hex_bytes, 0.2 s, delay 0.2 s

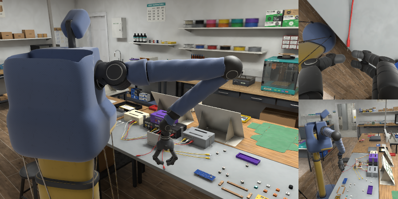R 89 835 1299, 0 100 0, 100 0 9, 15, tips 0 -19 159, 15 18 160, -15 18 160. Base. Camera 890, 0 30 95, 100 1 0

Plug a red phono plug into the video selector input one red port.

8DF7FC8E37EE7FD7E3E74800800800800800800800800800800800800
